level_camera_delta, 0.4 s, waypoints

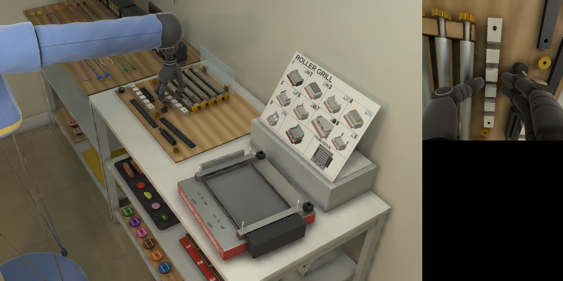R -178 1243 1831, -1 100 0, -81 -1 -58, 34, tips 0 -29 177, 15 27 178, -15 27 178. Base. Camera 2160, 0 63 78, 100 0 0

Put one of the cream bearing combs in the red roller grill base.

R499499501500500500501t500500500i500500500m500500500 B500500500
